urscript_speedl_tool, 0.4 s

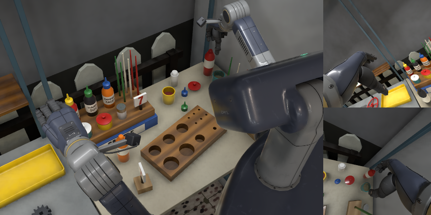R 196 848 1066, 0 100 -1, -19 1 98, 65, tips 15 7 125, 24 87 125, 6 87 125, -10 40 66, -21 39 60. L -225 671 532, -35 78 52, 44 62 -65, 96, tips 15 12 123, 21 -106 124, 4 -106 125, -13 -107 122, -28 -104 102. Base. Camera 1070, 0 75 66, 100 0 0

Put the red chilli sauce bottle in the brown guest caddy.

speedl(in_tool([-0.040, 0.141, 0.125, 0.01, 0.00, 0.59]), a=5) # right
rq_move(80) # right
set_thumb([0.000, 0.000, 0.000]) # right
set_index([0.000, 0.000, 0.000]) # right
set_middle([0.000, 0.000, 0.000]) # right
set_ring([0.000, 0.000, 0.000]) # right
set_little([0.000, 0.000, 0.000]) # right
speedl(in_tool([-0.006, 0.008, 0.005, 0.04, 0.00, 0.00]), a=5) # left
rq_move(0) # left
set_thumb([0.000, 0.000, 0.000]) # left
set_index([0.000, 0.000, 0.000]) # left
set_middle([0.000, 0.000, 0.000]) # left
set_ring([0.000, 0.000, 0.000]) # left
set_little([0.000, 0.000, 0.000]) # left
set_base([0.000, 0.000, 0.000])
